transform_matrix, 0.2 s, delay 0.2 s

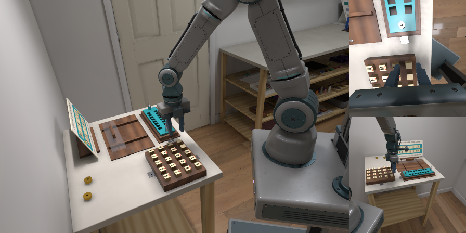R 453 -48 87, 0 0 -100, -80 -60 0, 35. Base. Camera 243 714 615, 23 -83 -51, -97 -22 -8
matrix: 0.597 -0.802 0.001 0.453 -0.802 -0.597 0.001 -0.048 0.000 -0.002 -1.000 0.087; gripper: 0.035
base: 0.000 0.000 0.000

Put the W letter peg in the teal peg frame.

matrix: 0.597 -0.802 -0.006 0.402 -0.802 -0.597 -0.002 0.015 -0.002 0.006 -1.000 0.078; gripper: 0.028
